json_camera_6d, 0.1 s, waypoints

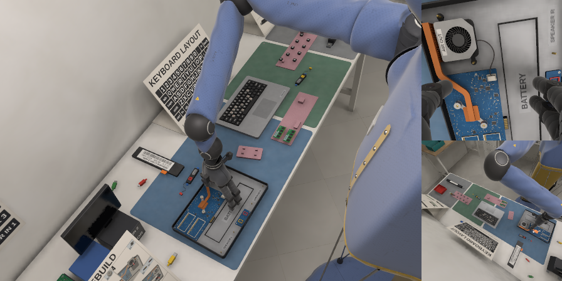R 34 188 1380, 14 63 76, 70 48 -53, 114, tips 0 -69 181, 15 68 181, -15 68 181. Base. Camera 1239, -14 -63 -77
{"arm": {"position": [0.034, 0.188, 1.380], "rotation": [0.701, -0.606, 0.376, 0.700, 0.483, -0.525], "gripper": 0.114, "thumb": [0.000, -0.069, 0.181], "index": [0.015, 0.068, 0.181], "middle": [-0.015, 0.068, 0.181]}, "base": [0.000, 0.000, 0.000]}

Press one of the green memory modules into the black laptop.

{"arm": {"position": [0.034, 0.188, 1.380], "rotation": [0.700, -0.604, 0.381, 0.702, 0.486, -0.521], "gripper": 0.152, "thumb": [0.000, -0.092, 0.176], "index": [0.015, 0.091, 0.178], "middle": [-0.015, 0.090, 0.178]}, "base": [0.000, 0.000, 0.000]}
